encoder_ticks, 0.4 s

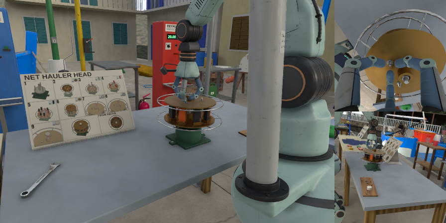R joints -4 5 126 -1 41 55, 349 26 187, 0 0 -100, 64 -77 0, 23, tips 0 -20 133, 17 10 132, -17 10 132. Torso joints 275. Base. Camera -271 539 403, 78 -54 -31, -56 -83 2
2000,2108,3484,2038,2510,2677,23,0,-20,133,17,10,132,-17,10,132,275,0,0,2048

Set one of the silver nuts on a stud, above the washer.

2038,2052,3468,2046,2581,2648,19,0,-18,133,16,9,133,-16,9,133,275,0,0,2048
